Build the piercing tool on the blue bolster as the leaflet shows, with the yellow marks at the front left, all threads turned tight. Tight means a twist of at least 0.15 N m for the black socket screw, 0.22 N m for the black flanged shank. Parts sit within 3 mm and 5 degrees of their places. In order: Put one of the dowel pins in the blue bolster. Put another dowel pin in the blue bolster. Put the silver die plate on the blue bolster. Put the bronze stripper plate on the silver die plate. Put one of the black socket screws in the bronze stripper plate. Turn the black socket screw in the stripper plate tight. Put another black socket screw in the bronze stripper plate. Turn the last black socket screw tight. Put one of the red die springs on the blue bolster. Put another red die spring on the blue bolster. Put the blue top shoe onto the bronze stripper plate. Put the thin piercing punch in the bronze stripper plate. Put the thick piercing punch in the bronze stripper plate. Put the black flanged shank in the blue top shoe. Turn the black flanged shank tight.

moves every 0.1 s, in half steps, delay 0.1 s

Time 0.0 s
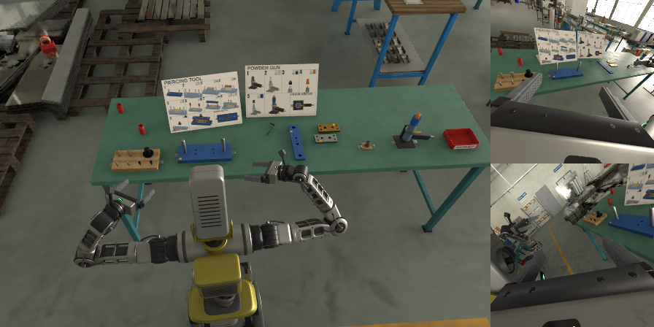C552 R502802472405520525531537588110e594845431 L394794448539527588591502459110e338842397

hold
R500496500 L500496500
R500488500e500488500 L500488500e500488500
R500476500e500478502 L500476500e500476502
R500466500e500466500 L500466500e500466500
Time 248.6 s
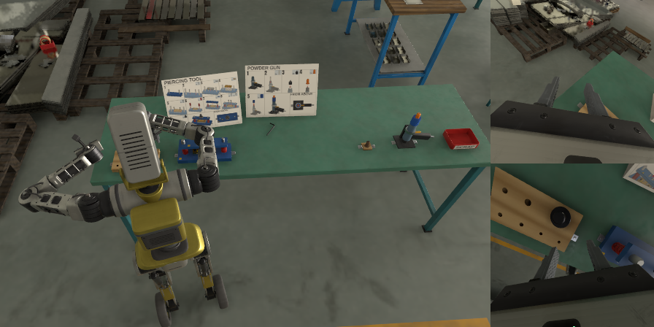C552 R378850550496599510572496569054e451810527 L308823524446553565577500564048e284808442

R447520529488490495500
R464526523492494497500
R477536514494496499500
R489536509
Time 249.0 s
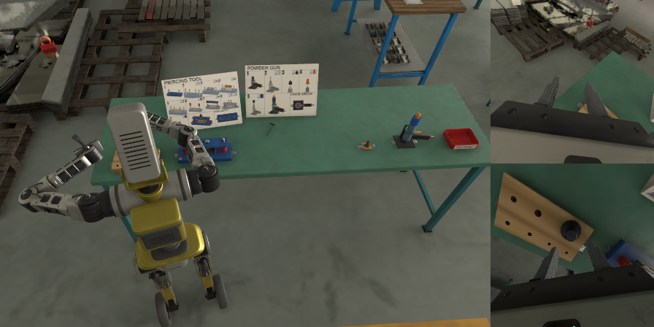C552 R368855555500600501568499573054e433806523 L308823524446553566577500564048e284808442

R496528504
R498516500
hold
hold
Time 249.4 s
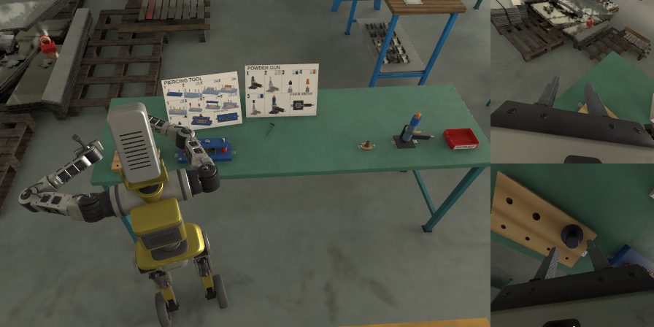C552 R367860556500600500568500574054e430807521 L308823524446553566577500564048e284808442

hold
R500518502
R500536502500500500491
R500546502
R500546500
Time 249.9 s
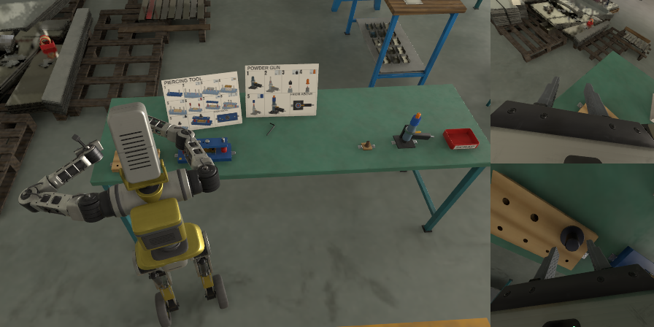C552 R367863556500600500568500574052e430809521 L308823524446553566577500564048e284808442

R500538500
R500526500
R500514500
hold
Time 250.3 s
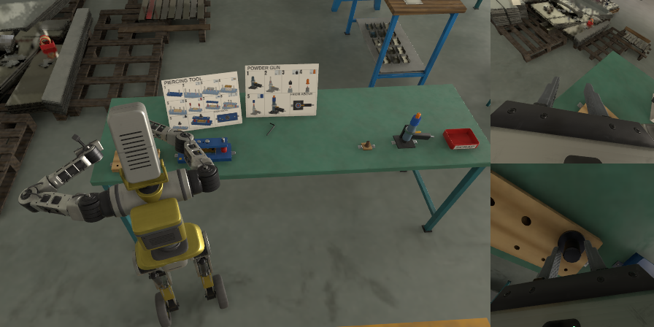C552 R367872556500600500568500574045e429812519 L308823524446553566577500564048e284808442

hold
R500500500498500500460
R500500500498500500460
R498498500500500500467
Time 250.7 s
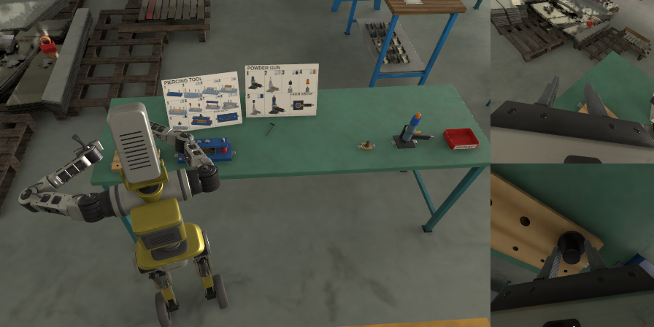C552 R367872556500600500568500574033e428813519 L308823524446553566577500564048e284808442

hold
hold
R500498500
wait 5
R500496500
hold
hold
R500480500
R500462500
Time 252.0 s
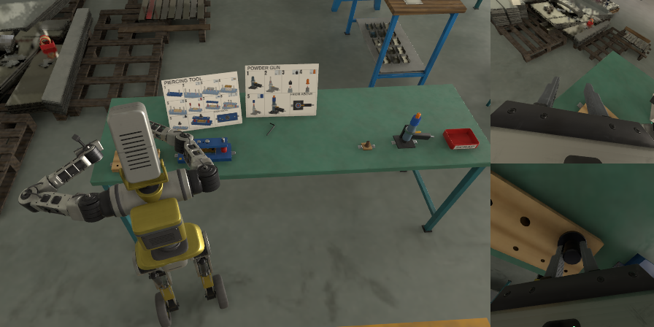C552 R367872556500600500568500574030e428812519 L308823524446553566577500564048e284808442

R500448498
R504442496500498500500
R513450491500494500500
R524464480500488500500
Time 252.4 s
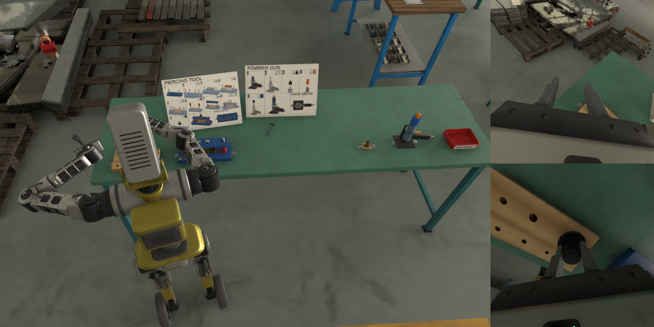C552 R367862556500600500567500574030e430808521 L308823524446553566577500564048e284808442

R543468466500480500500
R560464455500472500500
R571462450498466500500
R575460451498464500500e587492516
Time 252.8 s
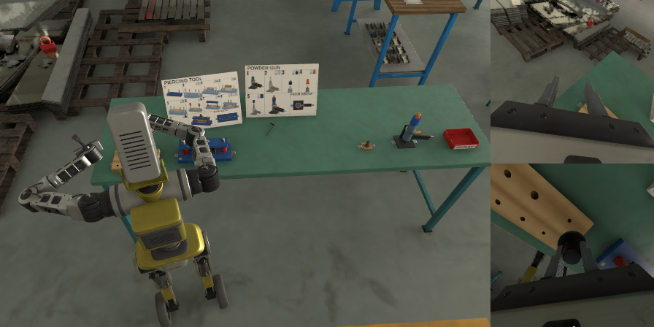C552 R376855549500600501556500583030e444809526 L308823524446553566577500564048e284808442

R577462455498464500500e589472514
R578464461498464498500e585462510
R577466471498464498500e576472503
R574468481498462498500e572468499
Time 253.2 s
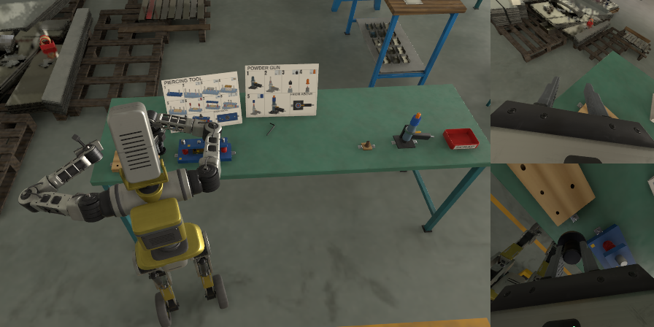C552 R392847540500600500532500595030e463804529 L308823524446553566577500564048e284808442

R573474493498462500500e577466493
R574476503498464500500e571476489
R573478513500464500500e570482484
R572482521500464500500
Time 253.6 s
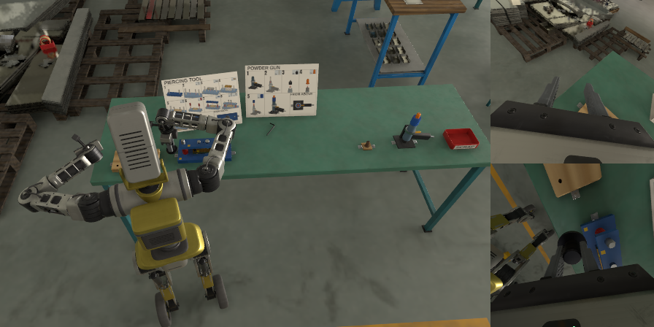C552 R408841537500600500504500600030e479798527 L308822524446553566577500564048e284807442

R571486533500464498500
R570488541500464498500
R572492551500464500500
R569494555500464500500
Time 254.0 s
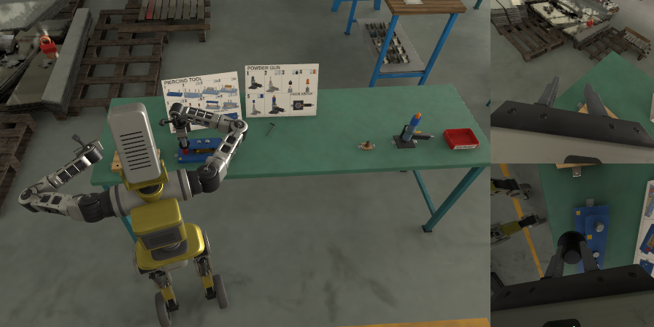C552 R424838544501600500477500597030e492797523 L308823524446553566577500564048e284808442

R563496554500466500500
R554496549500472500500
R543498538500478500500
R530502527500484498500
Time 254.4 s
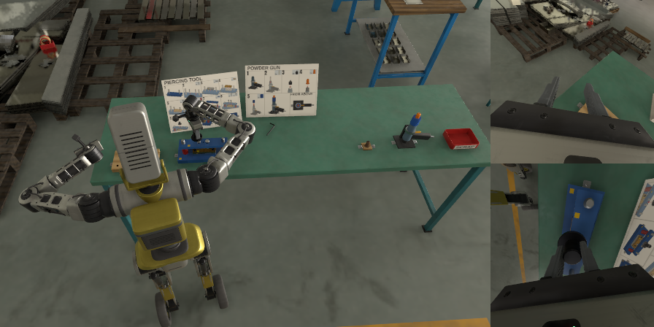C552 R438838555500600500454500589030e499796519 L308823524446553566577500564048e284808442

R518518518500490498500
R509532511500494500500
R506532505
R502524500
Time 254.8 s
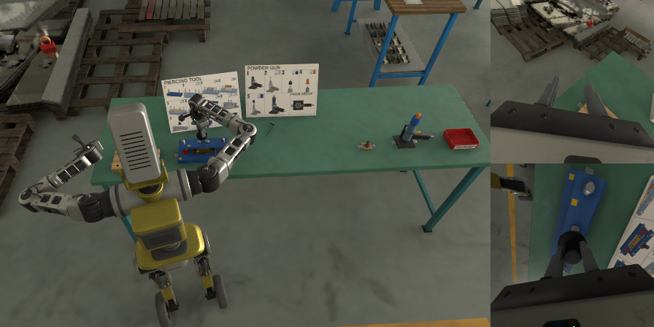C552 R443842560501600500446501584030e500797518 L308823524446553566577500564048e284808442

hold
hold
R500498500
R500498500
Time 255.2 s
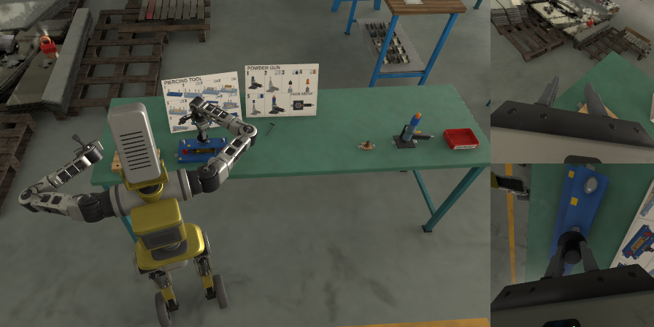C552 R443846560500600500446500584030e501799518 L308823524446553566577500564048e284808442

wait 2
R498508500
R498520500502500500500
R500520498
R500512498
